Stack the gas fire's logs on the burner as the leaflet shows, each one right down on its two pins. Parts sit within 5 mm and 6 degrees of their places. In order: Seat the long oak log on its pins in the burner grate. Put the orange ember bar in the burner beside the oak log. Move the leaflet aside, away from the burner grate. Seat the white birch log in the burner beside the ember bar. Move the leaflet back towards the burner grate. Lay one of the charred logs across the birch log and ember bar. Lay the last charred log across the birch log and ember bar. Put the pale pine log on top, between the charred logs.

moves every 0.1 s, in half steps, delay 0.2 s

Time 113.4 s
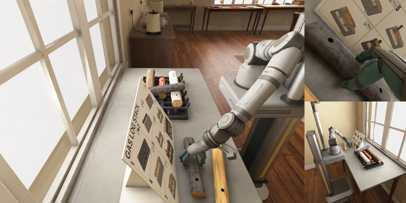C534 R539644359500600500400500503050t513508605i517570605m503570605e613545395

Rt500506500m500495500
Rt500505500i500501500m501500500
Rt500502500i500498500m500499500
Rt500508499i500493499m500497499
Rt501514498i500489499m500494499
Rt501516497i500489498m500494498
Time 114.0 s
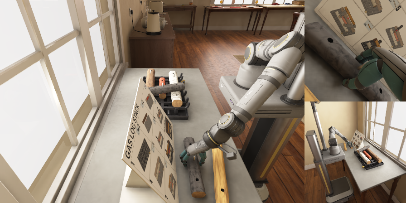C534 R539644359500600500400500503042t513512604i517566605m503567605e613545395

R498492501t501517497i500489498m500493499
R498484501i500489498m500493499
R499462502
R499438504
R498408509
R498382515500498500500
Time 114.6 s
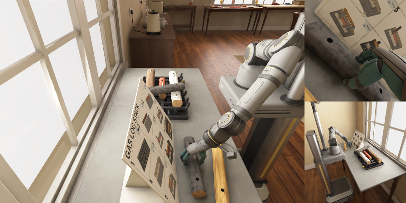C534 R538642359500600500400500503040t513513604i518565605m503565605e613544395

R495366528500494500500
R493362543500490500500
R490368565500486500500
R487380584500482500500
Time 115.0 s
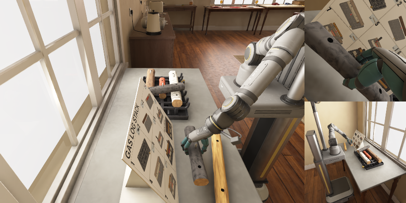C534 R538625360500600499400500502040t513513604i518565605m503565605e615532402

R484398604502478499500
R481418621502474499500
R478438634502472499500
R478456641500470500500
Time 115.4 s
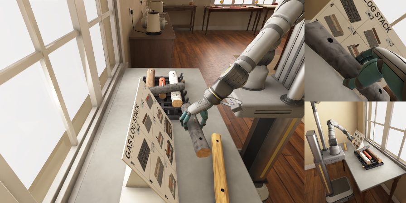C534 R536603375500600500400500491040t513513604i518565605m503565605e615513422

R478468641499468498500
R481478638500468500500
R479482632500470500500
R482486627502470499500
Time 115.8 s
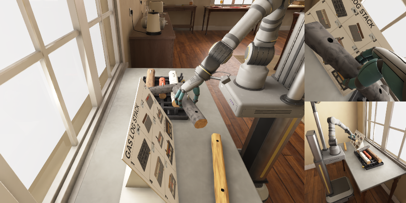C534 R533597394500600500403500476040t513513604i518565605m503565605e614507437

R481488623502470499500
R480490627502468499500
R476492635500466500500
R474492642499462502500
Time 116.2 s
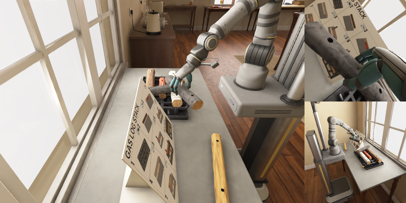C534 R530594415501600500408501460040t513513604i518565605m503565605e615504450

R473494646499462502500
R475496647499462502500
R476500649501462502500
R478502649501462502500
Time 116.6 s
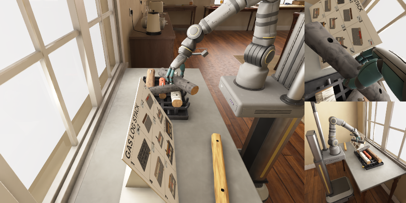C534 R526593441501600500419500441040t513513604i518565605m503565605e610505453

R478504649500462500500
R478506649500464500500
R478508649502466499500
R480512648502466499500
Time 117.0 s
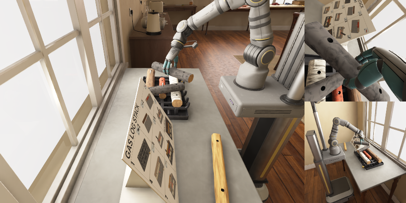C534 R523594462500600500432500427040t513513604i518565605m503565605e600509454

R479514646500466500500
R479520644500468500500
R478524643500470500500
R482532627500474500500
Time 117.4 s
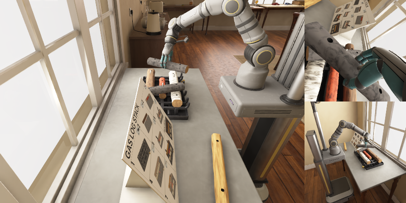C534 R519595486500600500447500415040t513513604i518565605m503565605e584518462

R485538606501478502500
R489538573501484502500
R493534543501490502500
R497522519
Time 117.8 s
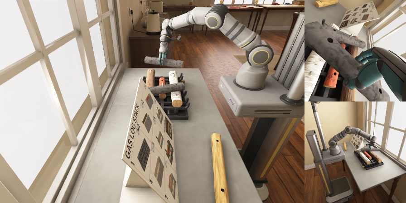C534 R516601510501600499463500407040t513513604i518565605m503565605e573538481

hold
R498502501
hold
hold
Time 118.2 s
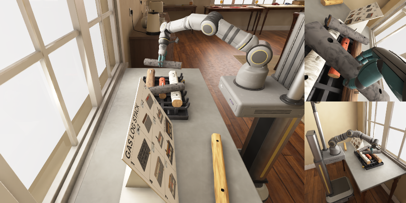C534 R515605514500600499466499406040t513513604i518565605m503565605e573542484

R500498500
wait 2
R502498499
hold
R501498498
hold
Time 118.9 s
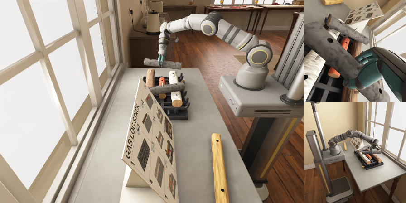C534 R515605514500600500466500406040t513513604i518565605m503565605e573542484

hold
R500498500
hold
R500502500
R498516499501500502500
R498530499
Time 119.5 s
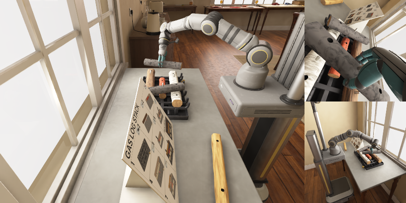C534 R515605513500600500466500406040t513513604i518565605m503565605e573541483

R498536499t502517497i499489498
R498536499
R498530501502500501500
R500526500
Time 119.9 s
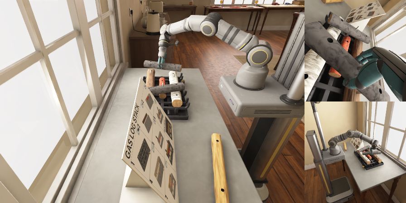C534 R515610513499600500466500406040t513513604i518565605m503565605e572543484

R500522500
R500520500
R500520500
R500520500
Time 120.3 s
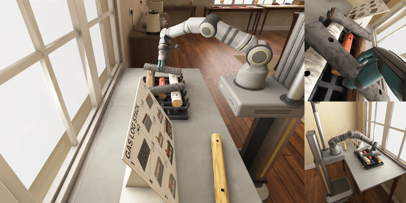C534 R515614513499600501466500406040t514513604i517565605m503565605e571544484

R500522500e493514496
R500520500
hold
R500504500
